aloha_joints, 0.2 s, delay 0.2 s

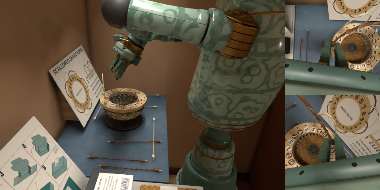R joints 61 33 -67 104 73 -72 8, 522 -47 270, 44 47 -77, 90 -30 33, 12. L joints 105 15 -113 112 99 -100 135, 445 68 292, 45 20 -87, 9 -98 -18, 12. Torso joints 448. Base. Camera 92 882 651, 26 -85 -46, -95 -30 3
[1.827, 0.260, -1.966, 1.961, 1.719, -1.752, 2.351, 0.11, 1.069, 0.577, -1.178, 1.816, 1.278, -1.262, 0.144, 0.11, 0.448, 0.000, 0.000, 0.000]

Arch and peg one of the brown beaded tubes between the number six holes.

[1.690, 0.094, -2.035, 1.767, 1.426, -1.732, 2.558, 0.00, 0.939, 0.673, -1.102, 1.705, 1.403, -1.037, 0.023, 0.00, 0.449, 0.000, 0.000, 0.000]
